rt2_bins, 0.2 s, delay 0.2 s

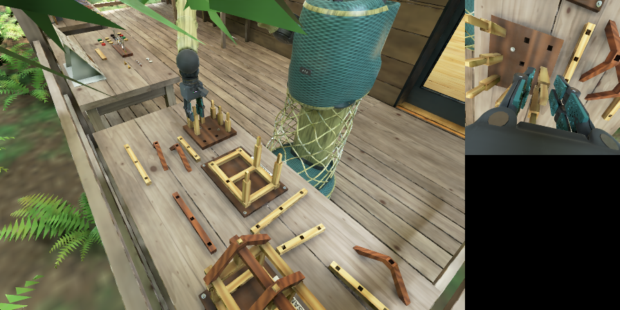R 719 -200 132, -1 0 -100, 99 -14 -1, 38. Base. Camera 1229 564 743, -50 -52 -69, -72 70 0

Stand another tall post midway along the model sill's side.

0 128 128 127 128 128 128 168 128 128 128
